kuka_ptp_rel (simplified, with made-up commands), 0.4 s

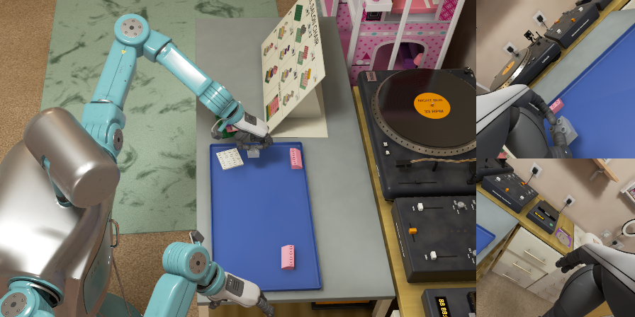R joints 118 37 -73 112 -106 99 -109, 533 -131 249, 0 0 -100, 100 0 0, 96, tips 15 -12 123, 21 106 124, 4 106 125. L joints 26 109 -20 126 68 -48 58, 471 434 93, 0 0 -100, -97 -23 1, 8, tips 18 -31 106, 18 -62 108, 6 -45 63. Torso joints 179. Base. Camera 614 -725 1500, -10 62 -78, 98 18 2

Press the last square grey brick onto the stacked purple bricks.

R: PTP_REL {A1 -0.24, A2 0.03, A3 -0.14, A4 0.00, A5 -0.17, A6 -0.18, A7 -0.01}
L: PTP_REL {A1 12.22, A2 13.49, A3 -23.28, A4 -2.02, A5 7.36, A6 15.68, A7 -6.60}
L: GRIP(0.0)
SET_torso({t1 1.3})
